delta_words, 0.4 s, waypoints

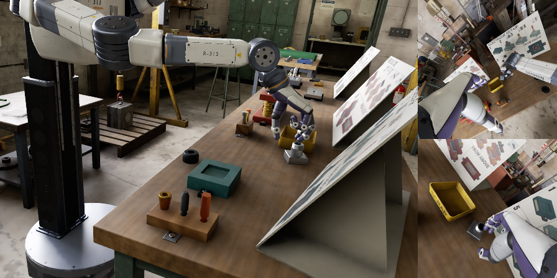R 229 266 765, 0 100 0, 100 0 8, 42, tips 15 18 124, 24 75 126, 6 75 126, -10 40 66, -21 39 60. L 9 -77 927, 0 100 0, -94 0 35, 96, tips 15 12 123, 21 -106 124, 4 -106 125, -13 -107 122, -28 -104 102. Camera 1192, 4 36 93, 100 -10 0

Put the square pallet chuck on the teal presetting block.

R right 34 down 2 away 16 cw 15 open 1t500500500i500500500m500500500l500500500 L right 0
